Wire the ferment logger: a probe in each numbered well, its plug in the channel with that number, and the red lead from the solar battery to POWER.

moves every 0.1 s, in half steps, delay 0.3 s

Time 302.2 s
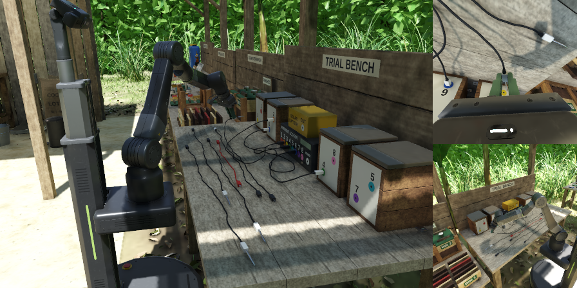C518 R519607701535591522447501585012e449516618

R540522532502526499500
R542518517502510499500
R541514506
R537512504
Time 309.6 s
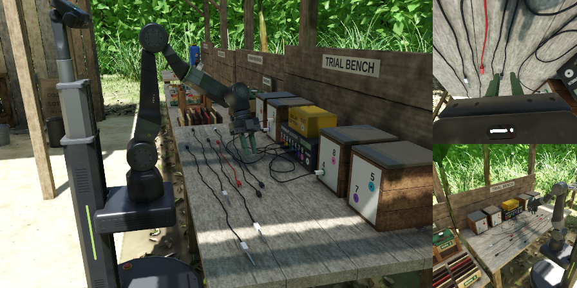C518 R527607545517591462591500540023e443500568

R514530460
R507526484500504500500
R501516497
hold
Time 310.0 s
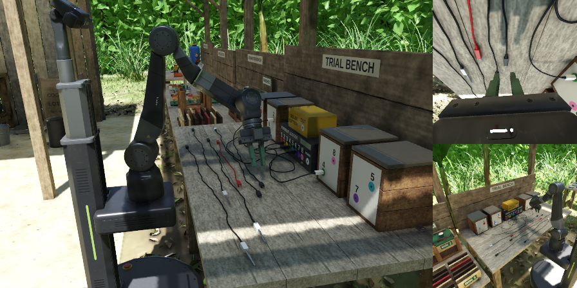C518 R532611525510591459597500524023e454503564

hold
hold
hold
hold
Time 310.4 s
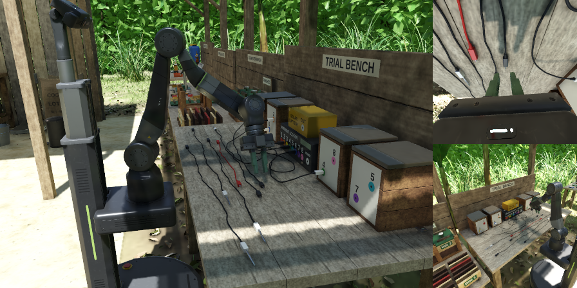C518 R533615522509591459597500522023e458504563

R499498503
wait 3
R500506500
R501514502500502500500
R501524502500506500500
R501532502500508500500
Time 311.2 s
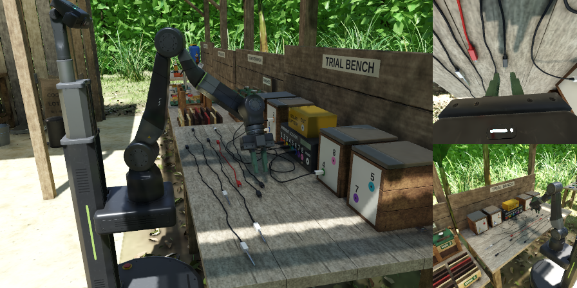C518 R533614523509591459597500523023e458504563

R501536502
R501536502500502500500
R498526501499502498500
R498516501
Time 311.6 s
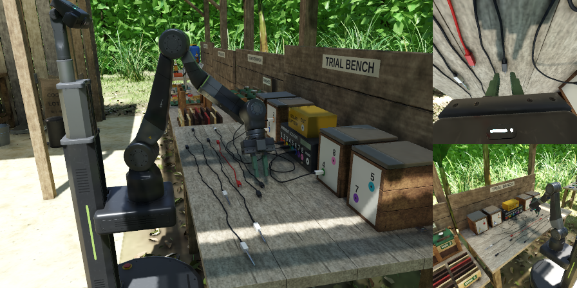C518 R534618523508591459598500520023e462506563

hold
hold
R498498501500500500477
hold
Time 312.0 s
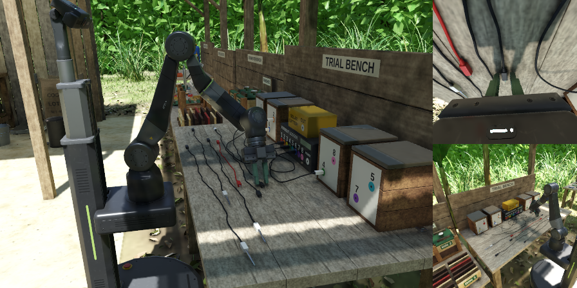C518 R534626523507590458598500517023e467508563

hold
hold
hold
hold
